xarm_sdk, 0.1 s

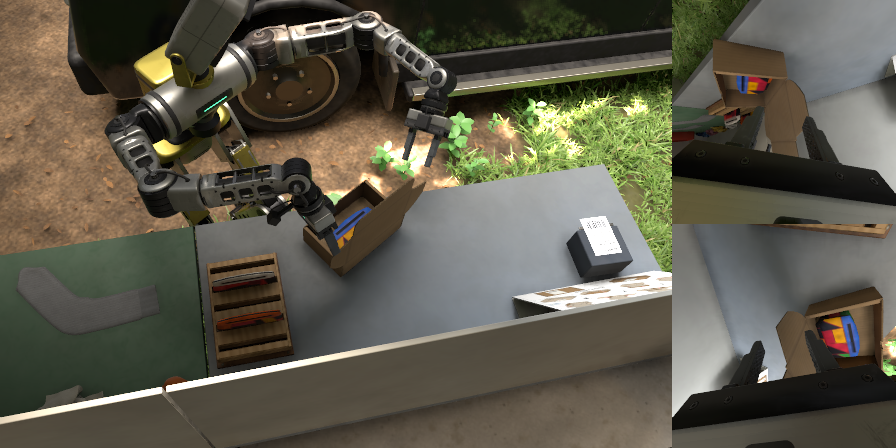R 597 -73 1006, 41 7 -91, -89 24 -38, 57. L 576 284 969, 33 -71 -62, 94 17 30, 55. Base. Camera 993 -538 2146, -32 39 -87, 72 70 5
right.set_servo_cartesian([596.6, -73.4, 1005.7, -157.2, 9.3, -101.4])
right.set_gripper_position(443)
left.set_servo_cartesian([575.6, 283.8, 969.5, 154.3, 46.1, 81.3])
left.set_gripper_position(426)
base.move(0.0, 0.0, 0.0)

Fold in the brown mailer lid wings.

right.set_servo_cartesian([607.3, -71.3, 981.3, -157.3, 9.3, -101.3])
left.set_servo_cartesian([575.8, 283.7, 969.3, 154.3, 46.1, 81.3])
